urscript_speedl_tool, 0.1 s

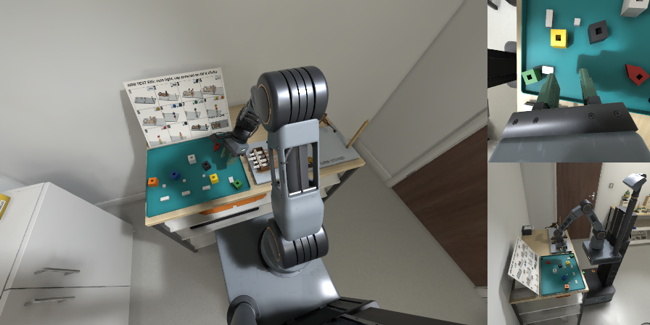R -65 596 430, -42 86 -29, -56 0 83, 36. Base. Camera 682, 0 82 57, 100 0 0

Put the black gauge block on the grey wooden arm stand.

speedl(in_tool([0.113, 0.152, 0.116, 0.10, 0.04, -0.20]), a=5)
rq_move(157)
set_base([0.000, 0.000, 0.00])
